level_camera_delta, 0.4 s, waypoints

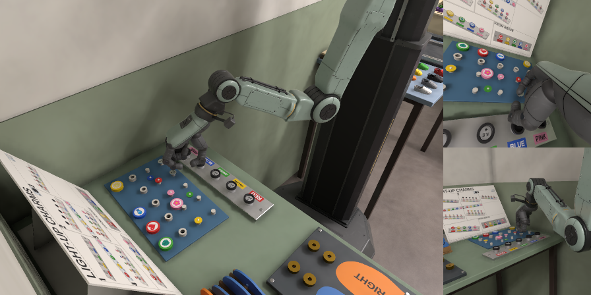R -94 674 696, 4 99 -12, -97 1 -25, 9, tips 22 36 129, 24 75 131, 8 53 89, -13 48 79. Camera 1535, 1 65 76, 100 -1 0

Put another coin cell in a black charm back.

R463505505500500501499t500501500i500501500m500500501r500500501
